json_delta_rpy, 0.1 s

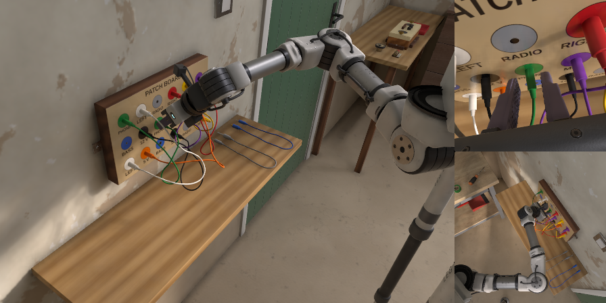R 841 11 1066, 69 -16 -71, -23 -97 0, 26. Base. Camera 417 737 1608, 26 -75 -61, -93 -36 5

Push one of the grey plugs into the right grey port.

{"arm": {"position": {"x": -13.4, "y": -1.3, "z": 15.0}}}
